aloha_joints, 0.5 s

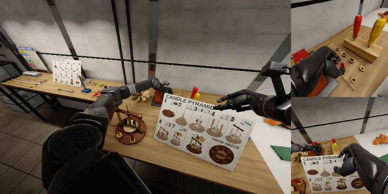R joints 73 22 -50 114 52 -85 89, 462 47 333, 0 64 -77, 100 -1 0, 21, tips 15 21 124, 15 72 126, 6 44 75, -10 40 66, -21 39 59. L joints 62 50 -64 62 96 -42 10, 629 330 84, 3 -50 -86, -100 -5 0, 16, tips 15 -25 125, 15 -69 126, 7 -43 74, -10 -40 66, -21 -39 59. Torso joints 341. Base. Head 44 39. Camera 61 61 603, 55 54 -64, 70 -72 -1
[1.089, 0.866, -1.123, 1.074, 1.683, -0.742, 0.177, 0.17, 0.015, -0.025, 0.125, 0.015, -0.069, 0.126, 0.007, -0.043, 0.074, -0.010, -0.040, 0.066, -0.021, -0.039, 0.059, 1.267, 0.385, -0.878, 1.988, 0.912, -1.476, 1.552, 0.22, 0.015, 0.021, 0.124, 0.015, 0.072, 0.126, 0.006, 0.044, 0.075, -0.010, 0.040, 0.066, -0.021, 0.039, 0.059, 0.341, 0.000, 0.000, 0.000, 0.769, 0.681]

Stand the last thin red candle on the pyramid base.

[1.073, 0.856, -1.124, 1.073, 1.674, -0.722, 0.181, 0.02, 0.015, -0.034, 0.125, 0.016, -0.057, 0.126, 0.007, -0.043, 0.074, -0.010, -0.040, 0.065, -0.021, -0.039, 0.059, 1.267, 0.385, -0.878, 1.989, 0.912, -1.477, 1.553, 0.23, 0.015, 0.021, 0.124, 0.015, 0.072, 0.126, 0.006, 0.044, 0.074, -0.009, 0.040, 0.066, -0.021, 0.039, 0.059, 0.341, 0.000, 0.000, 0.000, 0.769, 0.680]
